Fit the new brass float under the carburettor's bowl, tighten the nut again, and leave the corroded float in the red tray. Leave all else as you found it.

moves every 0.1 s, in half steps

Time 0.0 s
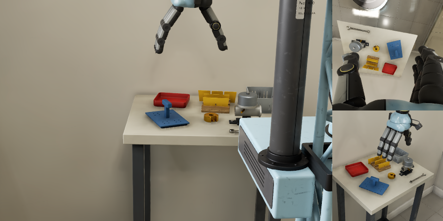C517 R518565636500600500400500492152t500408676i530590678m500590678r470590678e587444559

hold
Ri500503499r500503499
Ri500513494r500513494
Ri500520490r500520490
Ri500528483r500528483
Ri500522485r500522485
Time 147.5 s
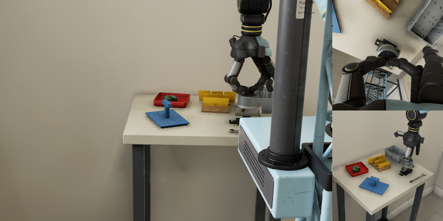C517 R563604648500600500591500541003t500485658i530599675m500511660r470597675e566452567

Ri500498501r500496501
hold
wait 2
R500500500500516500500
R500500500500532500500
R500500500500542500500
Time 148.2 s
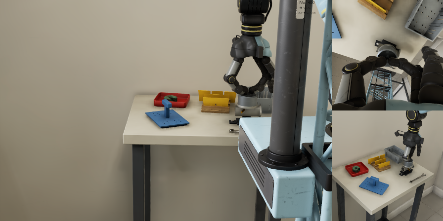C517 R563604648500600500596500528003t500485658i530598676m500511660r470594676e565453567

R500500500500542500500
R501500498500542500500
R501500498500542500500
R501500498500542500500
R500500500500542500500
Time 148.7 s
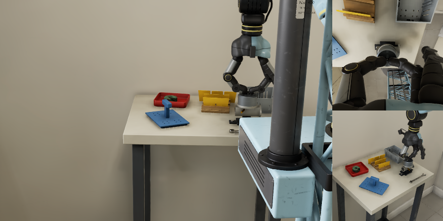C517 R563604648500600500599500490004t500485658i530598676m500512661r470594676e561453566

R500500500500542500500
R500500500500540500500
R501500498500540500500
R501500498500540500500
R500500500501542498500
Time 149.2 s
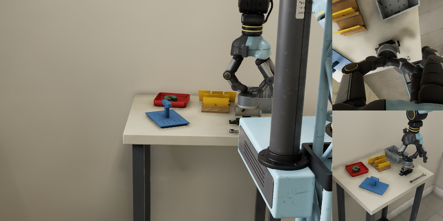C517 R563604648500600500589500454003t500485658i530598676m500511660r470594676e557455565

R500500500501542498500
R500500500500540500500
R500500500500540500500
R500500500500540500500
R501500498500542500500
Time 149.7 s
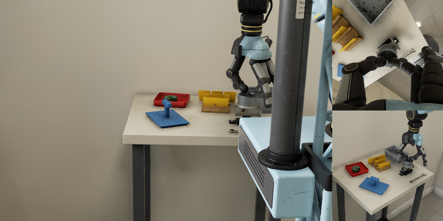C517 R563604648500600500566500425003t500485658i530598676m500511661r470594676e551456563

R501502498500542500500
R500502500500542500500
R500502500500540500500
R500502500500540500500
R501502498500542500500
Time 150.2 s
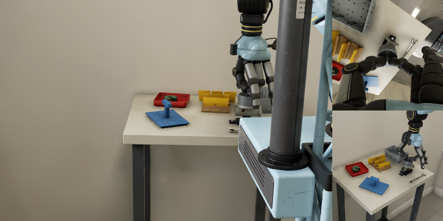C517 R563604648500600500534500406004t500484659i530598676m500511661r470594676e547458562

R501502498500542500500e471514494
R501500498498542499500
R501500498498540499500
R500502500500540500500
R502502499500538500500e468516495
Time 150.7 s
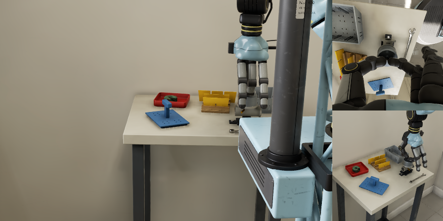C517 R563604648499600500497500400002t500485658i530598676m500510660r470594676e540461561

R501500498500524500500
hold
hold
Rt500510494m500485491
R500500500500492500500t500504498m500495497
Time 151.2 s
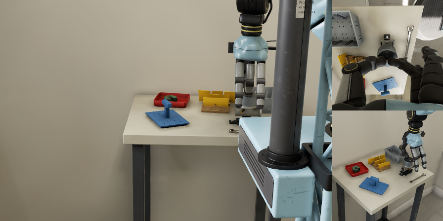C517 R563604648500600500491500400002t500485658i530598676m500510660r470594676e537463560

R500500500500482500500t500499500m500501500
R502500499500468500500
R502500499500440500500t500498500
R502500501500414500500m500502500
R502500501500400500500t500497500i500503498m500504500r500504498
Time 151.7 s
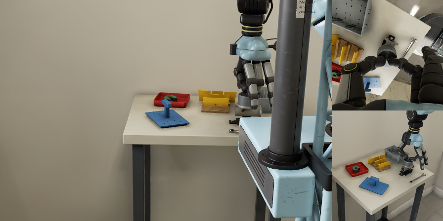C517 R563604648500600500540500409006t500483658i530598676m500512660r470594676e543460562

R499500502500398500500t500496500m500504500
R500500500500398500500t500499500i500515491r500514493
R501498502500396500500i500516490r500516491
R502498501500396500500t500502500i500516489m500501500r500520488
R501498502500398500500i500513490r500517489
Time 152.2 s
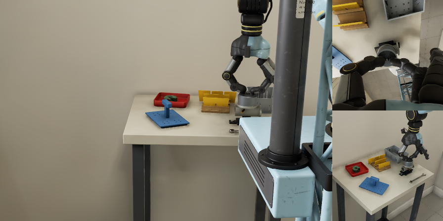C517 R563604648500600500598500479011t500481658i530616664m500515660r470615664e556455565

R500500500500398500500i500510492r500512491
R499500502499398502500
R499500502499420502500i500503497r500502498
R502498501500460500500r500504496
Ri500501499
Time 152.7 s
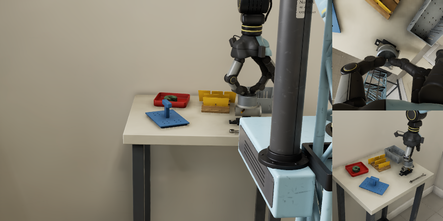C517 R563604648500600500591500542010t500482658i530624657m500515660r470621660e565452567

hold
Rr500503497
Rt500504500m500496500
Rt500505500m500495500
R500500500t500505500m500495500
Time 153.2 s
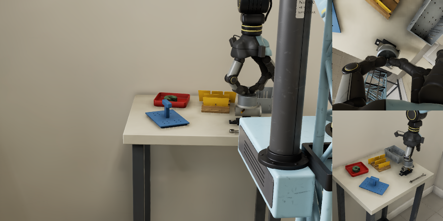C517 R563604648500600500591500541004t500485659i530624657m500512660r470621661e565452567

Rt500502500m500495500
Rt500501499m500498499
Rt500505496i500496503m500491494r500501499
Rt500510493i500494505m500485489r500498502
Rt500512492i500492506m500481487r500494505
Ri500492506r500493505
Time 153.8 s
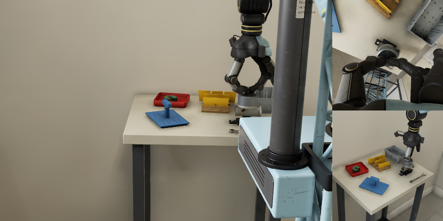C517 R563604648500600500591500541002t500485659i530618662m500511660r470617664e565452567

Rt500513492i500492506m500480487r500492506
Ri500492505r500494504
Ri500492505r500494504
Ri500492505
Ri500494504r500495503
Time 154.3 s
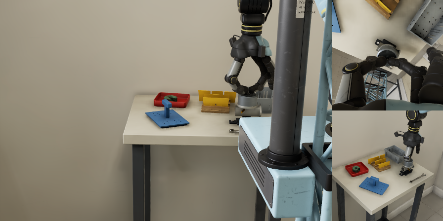C517 R563604648500600500591500541002t500485659i530606670m500511661r470607671e565452567

Ri500494504
Ri500493504r500496502
Ri500493504r500497502
Ri500493504r500497502
hold
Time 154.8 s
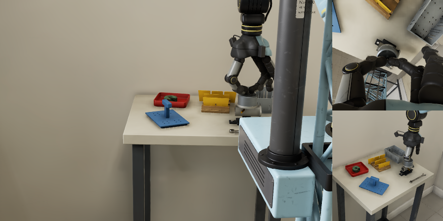C517 R563604648500600500591500541002t500485659i530597676m500511661r470602674e565452567

Rr500499500
hold
hold
R500500500500516500500r500498501
R500500500500534500500r500496502
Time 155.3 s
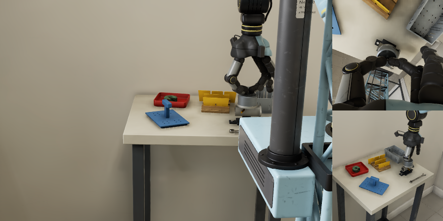C517 R563604648500600500594500535002t500485659i530595677m500511661r470601674e565452567

R500502500500542500500
R500502500500542500500
R500502500500542500500
R500502500500542500500
R501502498500542500500
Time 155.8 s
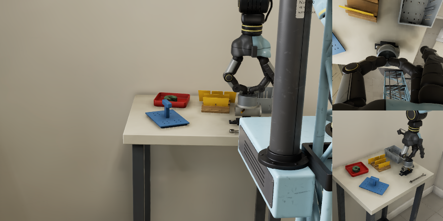C517 R563604648500600500600500498003t500485659i530595677m500512661r470598675e561453566

R501502498500542500500
R501502498500542500500
R500502500500542500500
R500502500500542500500e472510495
R501502498500542500500
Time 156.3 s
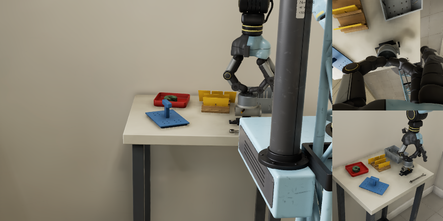C517 R563604648499600500592501461003t500485659i530595677m500511661r470598675e556455565

R499502498501542498500
R501502498501540498500
R500502500500540500500
R500502500500540500500
R500502500500542500500
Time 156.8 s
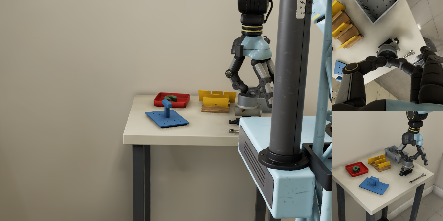C517 R563604648500600501572500430003t500485659i530595677m500511661r470598675e550457563

R500502500498542499500
R500502500498542499500
R501502498500540500500
R501502498500542500500
R501502498500542500500
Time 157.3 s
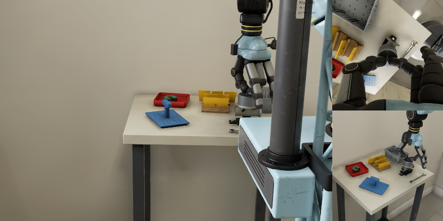C517 R563604648500600500541500409003t500485659i530595677m500511661r470598675e545459562

R500504500500542500500
R501504498500542500500
R501504498498540499500
R501502498498540499500
R501502498500542500500
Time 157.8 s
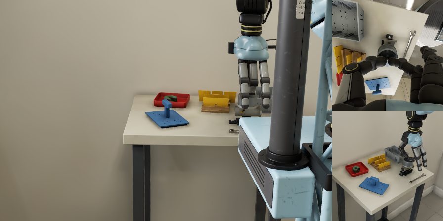C517 R563604648500600500505500400003t500485659i530595677m500511661r470598675e540462561

R501504498500538500500
R501502498500524500500
hold
hold
R502504499498512499500e475516499
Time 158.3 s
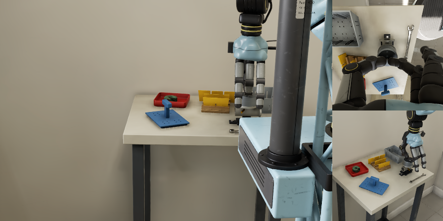C517 R563604648500600500489500401002t500485659i530595677m500510661r470598675e537463560

R502504499498522499500e454530496
R501504498500528500500e444538493
R501504498500530500500e444540491
R501504498498530499500e444546493
R501504498498528499500e439552494
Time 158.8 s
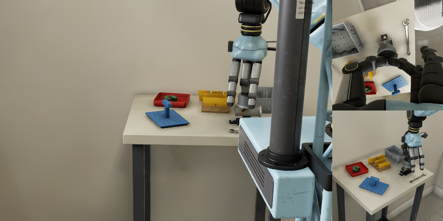C517 R562604648500600500465500406003t500485659i530595677m500511661r470598675e524472558

R501504498500518500500
hold
hold
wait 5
R500500500
hold
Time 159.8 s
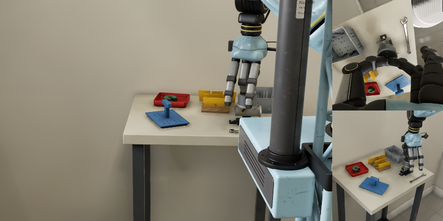C517 R562604648500600500460500408003t500485659i530595677m500511661r470598675e519476558

hold
hold
R501502498500500500500t500509495m500487492r500499500e492508500
R502504499t500501499m500498499r500499500e484516500
Rt500499500m500501500r500501500e480522499
R501504498498498499500r500501500
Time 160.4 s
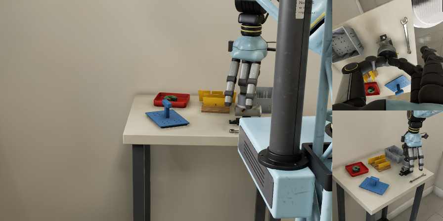C517 R562604648500600500460500408004t500484659i530595677m500511661r470598675e517478557

Rt500498500m500501500e487514501
R501500498500500500500m500502500
R501490498500502500500t500495500m500505500
R502474499500502500500t500492500i500513493m500508500r500512493
R502450501500502500500t500491500i500518490m500510500r500519488e485504479
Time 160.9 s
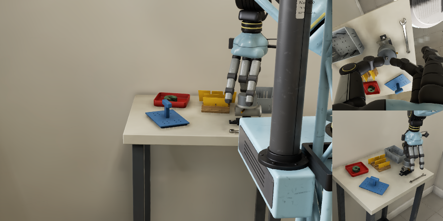C517 R563600648500600500460500408016t500478659i530601674m500517661r470603672e516479556

R500430500t500495499i500519489r500520487e481504472
R498416499i500516489r500514490e477506469
R501410502i500512491r500509492e483504472
R501414502i500506495r500505495e484506477
R500424500i500505496r500504496e479516484
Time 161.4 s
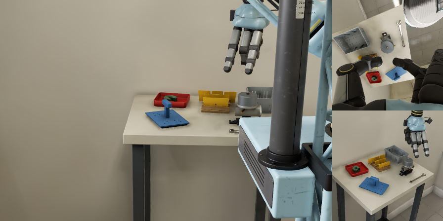C517 R563579648500600500460500408025t500475658i530622660m500523661r470619662e511480549

R500440500i500503497r500503497e484514489
R500462500r500503497
R502480501i500503497
R502494501i500504496r500503497
Rr500503497
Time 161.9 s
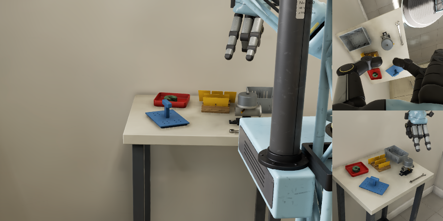C517 R563572648500600500460500408025t500475658i530622660m500523661r470617664e509481547

hold
Ri500503497r500505496
hold
Rr500505496
Rr500505496
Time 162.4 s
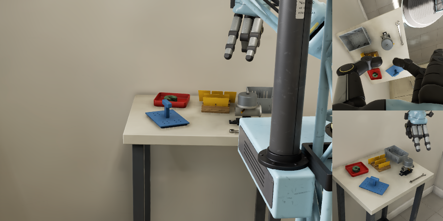C517 R563572648500600500460500408025t500475658i530620661m500523661r470621660e509481547

Ri500503497r500504496
hold
Rr500504496
Ri500503497
hold
Ri500503497
Ri500503497
Ri500503497
Ri500503497
hold
Ri500505496
hold
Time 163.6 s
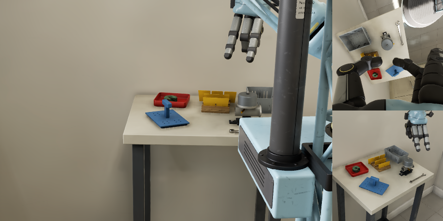C517 R563572648500600500460500408025t500475658i530616664m500523661r470621660e509481547

Ri500505496
Ri500505496
Ri500504496
hold
Ri500504496
done
